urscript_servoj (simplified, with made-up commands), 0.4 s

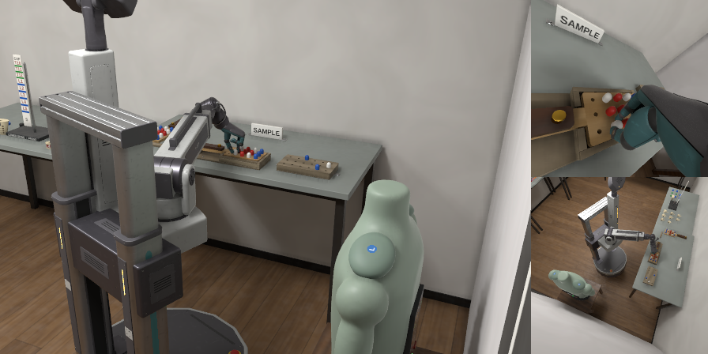R joints -32 98 39 -31 -78 58, 591 243 839, 0 0 -100, 91 -42 0, 0, tips 15 37 122, 16 61 122, 7 33 70, -8 29 64, -17 31 57. Torso joints 465. Base. Camera -931 -1347 1673, 67 62 -40, 69 -73 2
servoj([-0.5637, 1.7130, 0.039, -0.5422, -1.3564, 1.0163])
rq_move(255)
set_thumb([0.015, 0.037, 0.122])
set_index([0.016, 0.061, 0.122])
set_middle([0.007, 0.033, 0.070])
set_ring([-0.008, 0.029, 0.064])
set_little([-0.017, 0.031, 0.057])
set_torso([0.465])
set_base([0.000, 0.000, 0.0000])

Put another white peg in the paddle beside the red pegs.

servoj([-0.5634, 1.7083, 0.039, -0.5420, -1.3531, 1.0185])
rq_move(254)
set_thumb([0.016, 0.036, 0.122])
set_index([0.018, 0.062, 0.122])
set_little([-0.017, 0.031, 0.056])
